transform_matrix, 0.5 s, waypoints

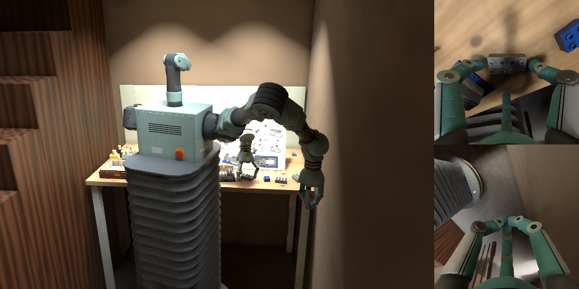R -21 -571 168, 0 0 -100, -60 -80 0, 0, tips 0 -5 146, 5 7 147, -8 6 147. L 420 -192 27, 0 0 -100, 22 -97 0, 86, tips 0 51 146, 45 -25 146, -44 -25 146. Base. Camera -1164 -656 810, 87 34 -34, 36 -93 -1
right matrix: 0.800 -0.600 0.002 -0.021 -0.600 -0.800 0.002 -0.571 0.000 -0.003 -1.000 0.168; gripper: 0.000; thumb: 0.000 -0.005 0.146; index: 0.005 0.007 0.147; middle: -0.008 0.006 0.147
left matrix: 0.974 0.225 -0.004 0.420 0.225 -0.974 0.000 -0.192 -0.004 -0.001 -1.000 0.027; gripper: 0.086; thumb: 0.000 0.051 0.146; index: 0.045 -0.025 0.146; middle: -0.044 -0.025 0.146
base: 0.000 0.000 0.000

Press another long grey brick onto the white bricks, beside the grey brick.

right matrix: 0.801 -0.599 0.001 -0.021 -0.599 -0.801 0.004 -0.571 -0.002 -0.004 -1.000 0.169; thumb: 0.000 -0.002 0.145; index: 0.001 0.003 0.145; middle: -0.003 0.004 0.145
left matrix: 0.972 0.233 -0.001 0.420 0.233 -0.972 -0.002 -0.192 -0.001 0.002 -1.000 0.022; gripper: 0.087; index: 0.045 -0.026 0.147; middle: -0.044 -0.026 0.146
